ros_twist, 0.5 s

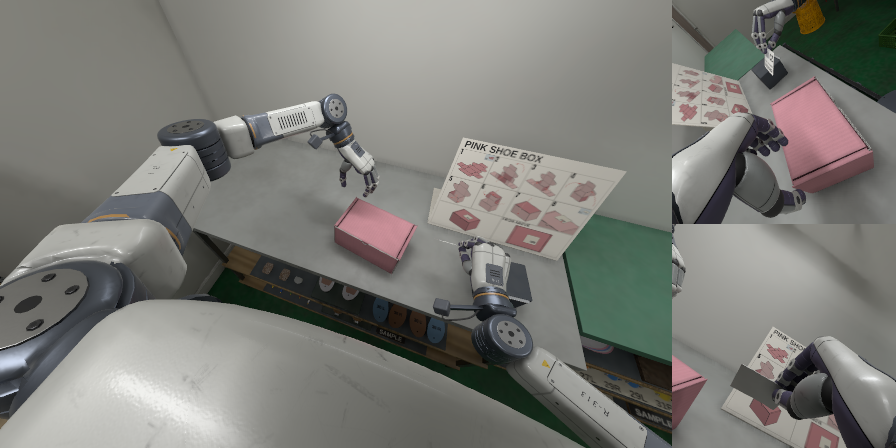R 481 -181 1036, 73 15 -67, 68 3 74, 0, tips 15 41 124, 20 51 126, 4 50 126, -13 47 122, -27 49 109. L 585 138 1030, -9 1 -100, 14 99 0, 60, tips 15 -10 124, 21 -84 125, 4 -84 125, -12 -85 121, -27 -87 109. Base. Head 21 56. Camera 117 25 1533, 53 20 -83, 35 -94 0

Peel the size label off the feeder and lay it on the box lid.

right_twist: {linear: {x: 0.032, y: 0.218, z: -0.018}, angular: {x: 0.12, y: -0.14, z: -0.19}}
right_gripper: {position: 0.000}
right_thumb: {thumb_x: -0.003, thumb_y: -0.001, thumb_z: 0.001}
right_index: {index_x: 0.000, index_y: 0.000, index_z: 0.000}
right_middle: {middle_x: 0.000, middle_y: 0.000, middle_z: 0.000}
right_ring: {ring_x: 0.000, ring_y: 0.000, ring_z: 0.000}
right_little: {little_x: 0.000, little_y: 0.000, little_z: 0.000}
left_twist: {linear: {x: 0.000, y: 0.000, z: 0.000}, angular: {x: 0.00, y: 0.00, z: 0.00}}
left_gripper: {position: 0.060}
left_thumb: {thumb_x: 0.000, thumb_y: 0.000, thumb_z: 0.000}
left_index: {index_x: 0.000, index_y: 0.000, index_z: 0.000}
left_middle: {middle_x: 0.000, middle_y: 0.000, middle_z: 0.000}
left_ring: {ring_x: 0.000, ring_y: 0.000, ring_z: 0.000}
left_little: {little_x: 0.000, little_y: 0.000, little_z: 0.000}
cmd_vel: {linear: {x: 0.000, y: 0.000}, angular: {z: 0.000}}
head: {pan: 0.00, tilt: 0.00}
